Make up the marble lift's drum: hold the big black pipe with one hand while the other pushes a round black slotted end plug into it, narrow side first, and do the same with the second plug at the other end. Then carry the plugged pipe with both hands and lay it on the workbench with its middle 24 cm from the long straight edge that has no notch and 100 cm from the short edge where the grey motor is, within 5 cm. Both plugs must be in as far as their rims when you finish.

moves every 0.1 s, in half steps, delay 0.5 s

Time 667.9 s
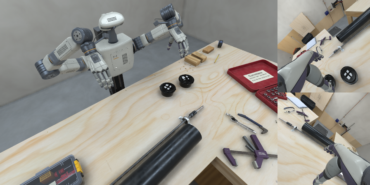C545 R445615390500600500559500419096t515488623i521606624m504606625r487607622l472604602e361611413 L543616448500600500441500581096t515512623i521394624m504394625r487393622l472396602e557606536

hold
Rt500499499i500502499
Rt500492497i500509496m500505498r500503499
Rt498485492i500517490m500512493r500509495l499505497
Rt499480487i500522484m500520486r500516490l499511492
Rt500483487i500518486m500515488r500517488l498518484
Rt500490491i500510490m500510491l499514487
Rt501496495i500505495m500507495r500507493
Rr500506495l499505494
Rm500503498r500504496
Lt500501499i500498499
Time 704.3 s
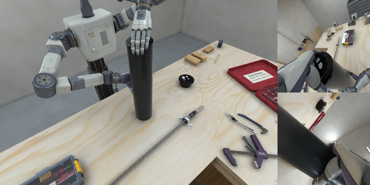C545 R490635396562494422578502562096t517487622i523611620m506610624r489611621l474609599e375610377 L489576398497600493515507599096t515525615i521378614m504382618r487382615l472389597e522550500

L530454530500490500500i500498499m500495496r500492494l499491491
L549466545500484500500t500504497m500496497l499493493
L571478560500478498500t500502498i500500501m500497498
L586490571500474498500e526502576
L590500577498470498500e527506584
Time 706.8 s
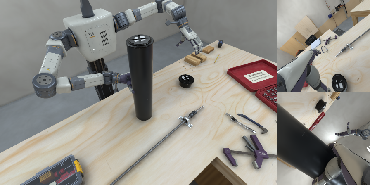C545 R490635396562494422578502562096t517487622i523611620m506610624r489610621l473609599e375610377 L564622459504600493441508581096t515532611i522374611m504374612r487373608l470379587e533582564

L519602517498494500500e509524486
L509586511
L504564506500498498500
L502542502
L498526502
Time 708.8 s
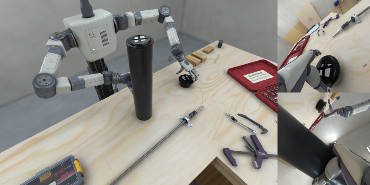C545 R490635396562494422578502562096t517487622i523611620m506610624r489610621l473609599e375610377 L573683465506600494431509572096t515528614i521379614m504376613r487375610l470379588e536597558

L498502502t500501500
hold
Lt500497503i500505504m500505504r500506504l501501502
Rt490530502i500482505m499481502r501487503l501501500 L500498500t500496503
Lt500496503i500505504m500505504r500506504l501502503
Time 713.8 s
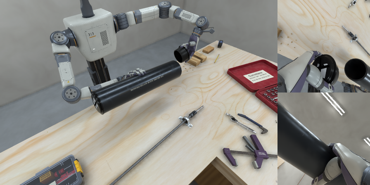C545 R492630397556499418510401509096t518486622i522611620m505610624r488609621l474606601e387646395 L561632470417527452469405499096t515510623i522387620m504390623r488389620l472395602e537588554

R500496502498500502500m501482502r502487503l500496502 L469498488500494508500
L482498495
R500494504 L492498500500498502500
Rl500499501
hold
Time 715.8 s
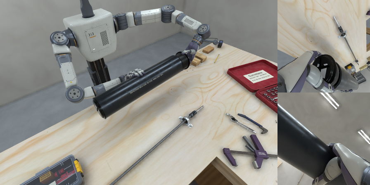C545 R492630397557500417500400501096t517487622i522611620m505610624r488610621l473607601e390649398 L553627439421507439495400495096t515510623i521388620m504390623r488390620l472395602e541589536

L477498489
L479498489t499484503i498517505m502513502r501508503
L481498489t499494501i499506502m501504501r500503501
L484500491t500501500i500499499m500499499r500499499l500499499
Rl499495503 L486498493t499502500i500497498m500497498r500497498l500497498
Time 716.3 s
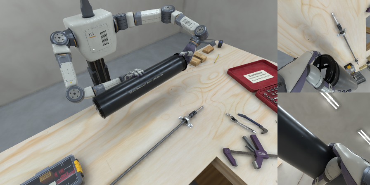C545 R492629397556499417500400501096t516487622i522611620m505610624r488610621l473607600e390649398 L548627435421507439495400495096t516511623i521388620m504390623r487391620l472395602e541589535

L488498495t499504499i500496497m500496497r500496497l500494496
L490498495498500500500t499512494i500487490m500490492r500485489l500489492
L492498498t500518487i499485487m500491491r501485489l500490492
L490498497t499513491i500488491m500489490r500492494
L486500495t498503496i500497498m500494495r500502501
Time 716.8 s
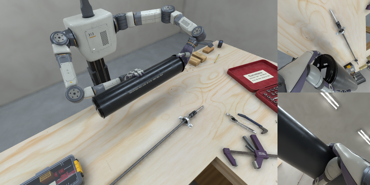C545 R492629397556499417500400501096t516487622i522611620m505610624r488610621l473607600e390649398 L544627432421508439494400494096t517513622i521386618m504387622r487389619l472395601e541589535

L484500493t499497501i500505505m500500502
L484500493t500497502i500509508m500505506
L488498493i500501501m500499500r501500500l499498498
L490498495t500497502m500498497
Lt500494504i500501500m500500499l500501500
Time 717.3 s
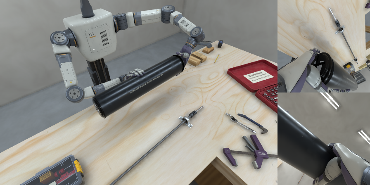C545 R492630397557499418501400501096t516486622i522611620m505610624r489610621l473607601e390649398 L541627431421507439494400495096t516531612i521369606m504374611r487374609l472383592e541589534

Lt500495503i499503502r500501501
Rt491531502r501487503 Lt500497501
L496498502t500499500r499502501
Lr500503502
hold
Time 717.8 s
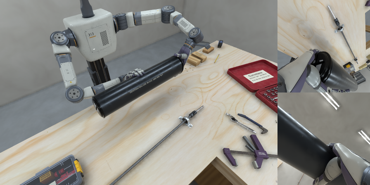C545 R492629397557499418501400501096t515487622i522611620m505610624r489610621l473607600e390649398 L539627429421508439494400495096t515527614i521372609m504374611r488376611l471382591e541589533

L498498502i500503502
L502498504t499499500m500501500r500503502
Rt492531502r501487503 L508498508i500502501r500502501l500498499
L515498515t499500500i500500499m500500501r500501500l500499499
L525498521t501502499i500497498m500498499r500498498
L532498528t501504498r500496497l500499499
L536496532i500499500m500498498r500495497
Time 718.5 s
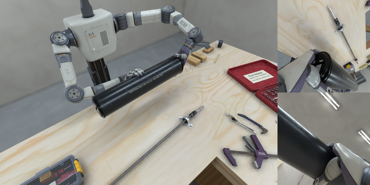C545 R492629397557499418501400501096t515486622i522611620m505610624r488610621l473607601e390649398 L539627429421508439494400495096t515524616i521374610m504376613r487378612l472385595e541589533

Rt493531502 L534492532498504492500t500505497r500496497l498494494
L530486530497508482500t500505497l498494494
L520474529496514472500t500504497m500499500
L514466529494520462500t500502498e495468518
L506460528495524454500
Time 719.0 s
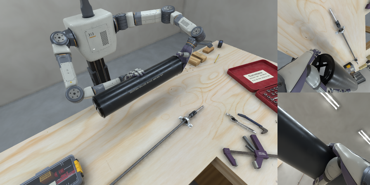C545 R492629397557499418501400501096t515486622i522611620m505610624r488610621l473607601e390649398 L544627432421507439494400495096t515526615i521373610m504375613r487377611l472384594e541590535

L504458528493526450500t500501499
L502458528493526448500
Rt494530502r500487503 L500458528493526448500
L495462522493526448500
L487466513493526450500
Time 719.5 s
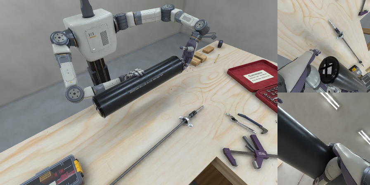C545 R492630397557499418501400501096t515486622i522611620m505610624r488610621l473607601e390649398 L551623440418521446476403499096t515532611i521374610m504373612r487373608l470378587e540587538

L476468503493526448500
L466470494493526448500
L461474490493526448500
L459476488493528448500
L459476488493528450500e493482512
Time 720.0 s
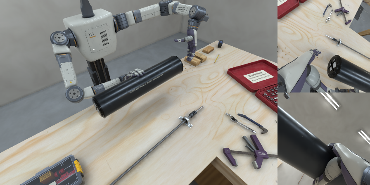C545 R492629397557499418501400501096t516486622i522611620m505610624r488610621l473606601e390649398 L552614447426556462436425515096t515533610i521374610m504373612r487373608l470378587e538580546

L459476488491526449500
L457478487491526447500
L455482487493526448500
L449488481493526450500
L443496473493526452500
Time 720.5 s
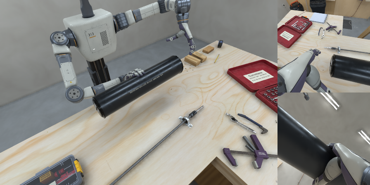C545 R492629397557499418501400501096t516486622i522611620m505610624r488610621l473606601e390649398 L545608446452584473415463537096t515533610i521374610m504373612r487373608l470378587e537577550

L434506462493524453500
L430512456495522456500e503474448
L432514456494520460500
L440512462494518464500
L455510473496514474500
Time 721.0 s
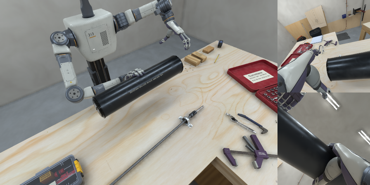C545 R492629397557499418501400501096t516486622i522611620m505610624r488610621l473606601e390649398 L536604442489596475419506559096t515533610i521374610m504373612r487373608l470378587e536574550

L473506486497508484500
L488502495498504494500
hold
L498498502
hold
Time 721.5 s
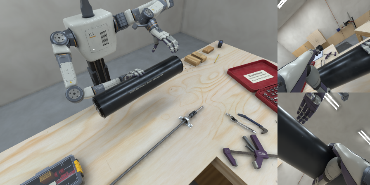C545 R492629397556499417501400501096t516486622i522611620m505610624r488610621l473606601e390649398 L520606431521593469441537571096t515533610i521374610m504373612r487373608l470378587e537569537

hold
L500506500
L504516498t500498502i500503502m500502502r500502502l501502502
L506530492t500496503m500502501
L509540488t500498502m500502501
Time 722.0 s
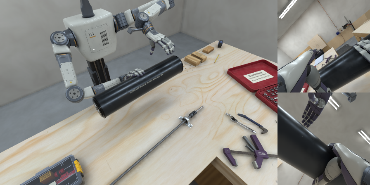C545 R492629397557499418501400501096t516486622i522611620m505610624r488610621l473606601e390649398 L517607428526591467447542573096t515533610i521374610m504373612r487373608l470378587e537568533

Ri500484504m500483501r502488503l499495503 L511554483t500497502i500502501m500502500e505518480
L513560481t500501500i500500501m500501500e505520478
L513556483t500498501i500501501m500501501e505522478
L513546487t500501499i500499500m500499500
L509534490
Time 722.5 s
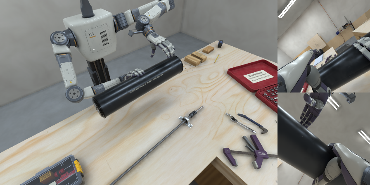C545 R492629397557499418501400501096t516486622i522611620m505610624r488610621l473606601e390649398 L518612427526591467446542573096t515531612i521376612m504375613r487375610l471380589e537570532

L504524492
L502514496
L500508498
hold
hold
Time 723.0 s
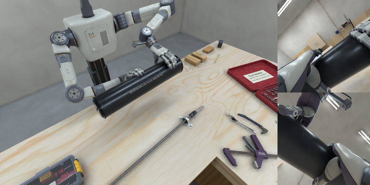C545 R492629397557499418501400501096t517486622i522611620m504610624r488610621l473606601e390649398 L522626422526591467446542573096t515530613i521377613m504376613r487375610l471380589e539575527

Lt500497502i500506504m500505504r500506504l501503503
Lt500496503
Li500506504m500505504r500505504
Li500505504m500505504r500504503l500503503
Lt500498501i500504503m500505503r500504503l500503503
Lt500498501i500505503m500505503r500505503l500504503
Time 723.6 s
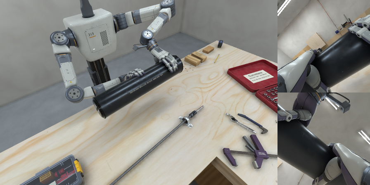C545 R492629397557499418501400501096t517486622i522611620m504610624r488610621l473606601e390649398 L523629421526591467446542573096t515530612i521376613m504375613r487375610l471380589e539578526

Lt500497502i500502501m500505503r500505503l500504504
Lt500496502m500505503r500505503l500505504
Lt500496503m500505503r500504503l500506504
Lt500496503m500505503r500505503l500505503
Lt500496502m500501500r500505502l500505503
